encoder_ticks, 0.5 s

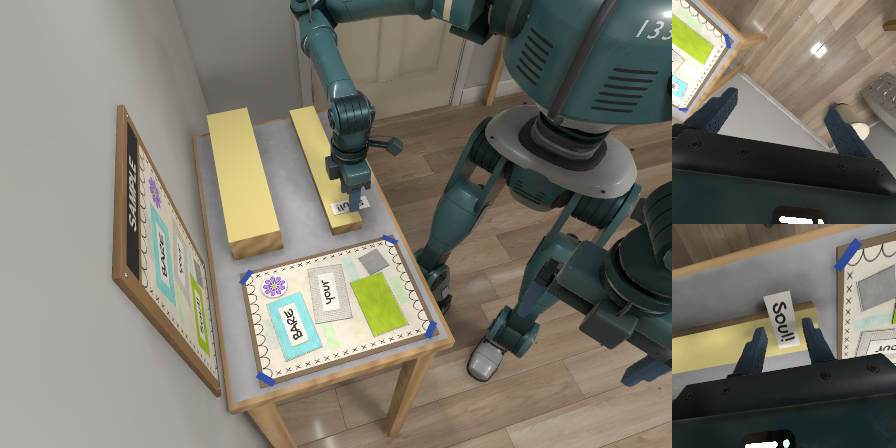R joints 38 68 -62 129 -117 84 -91, 312 -267 60, 0 1 -100, 52 86 1, 45. L joints 104 45 -94 106 -79 92 -119, 440 180 268, 0 0 -100, 0 100 0, 110. Torso joints 428. Base. Camera 752 110 728, -44 -42 -80, -67 74 -2
2482,2825,1338,3519,716,3004,1012,45,3232,2555,973,3252,1150,3100,696,110,428,0,0,2048

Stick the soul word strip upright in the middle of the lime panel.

2460,2814,1322,3498,685,2979,1009,45,3232,2555,973,3251,1150,3100,696,110,428,0,0,2048
